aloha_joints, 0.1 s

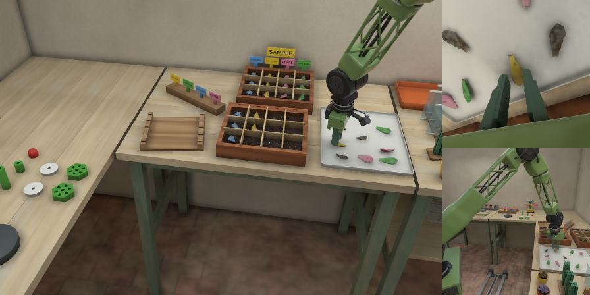R joints 1 43 111 -16 22 157, 825 -32 17, 8 -10 -99, -59 80 -13, 21. Torso joints 622. Base. Camera -31 787 831, 72 -35 -60, -43 -90 1
[0.010, 0.758, 1.941, -0.274, 0.379, 2.743, 0.21, 0.622, 0.000, 0.000, 0.000]

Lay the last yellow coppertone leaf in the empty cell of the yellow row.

[0.010, 0.769, 1.943, -0.287, 0.365, 2.755, 0.21, 0.622, 0.000, 0.000, 0.000]
